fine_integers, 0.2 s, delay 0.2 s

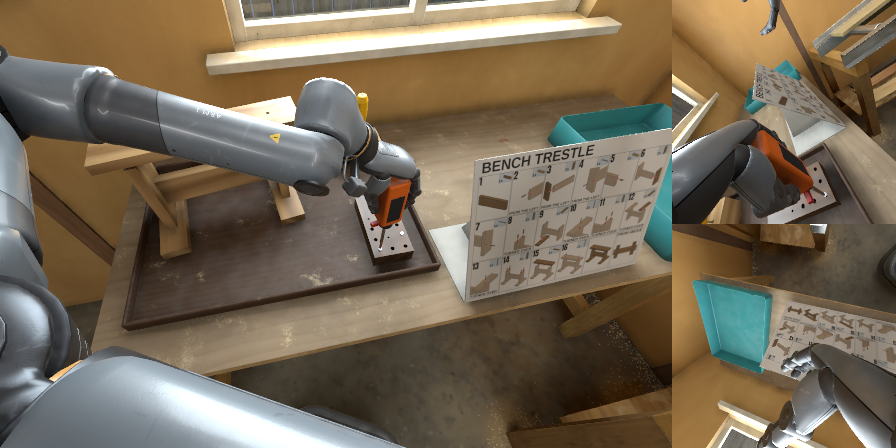R 616 -427 1239, 100 3 0, 0 0 -100, 90, tips 17 -7 124, 28 99 125, 6 100 124, -17 101 121. L 490 33 1042, 2 -1 -100, -60 80 -2, 35, tips 17 -21 123, 26 -73 124, 6 -73 125, -14 -67 121. Base. Camera 121 21 1460, 57 17 -80, 29 -96 0
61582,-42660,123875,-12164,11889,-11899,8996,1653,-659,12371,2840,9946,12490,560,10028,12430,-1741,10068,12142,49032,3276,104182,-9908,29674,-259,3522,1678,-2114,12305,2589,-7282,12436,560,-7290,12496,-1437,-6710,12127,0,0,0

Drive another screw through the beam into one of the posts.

61556,-42646,123892,-12161,11885,-11901,9036,1643,-660,12417,2850,9950,12488,560,10063,12458,-1766,10048,12146,49019,3322,103529,-9918,29670,-267,2028,2259,-6317,10507,2396,-4840,11692,560,-5220,11719,-1473,-6702,12131,0,0,3
